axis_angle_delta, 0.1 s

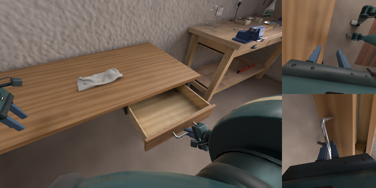R 282 -416 711, 73 0 -69, 69 0 73, 12. L 546 223 913, -6 -15 -99, -100 0 6, 51. Base. Head -29 43. Camera 102 -40 1298, 64 -35 -68, -48 -88 0

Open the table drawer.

right position: -0.7 0.0 -0.2; rotation: 0.13 0.93 0.35 0.4; gripper: 0.0
left position: 0.0 0.0 0.0; rotation: 0.95 0.28 -0.13 0.1
head: 0.1 0.0
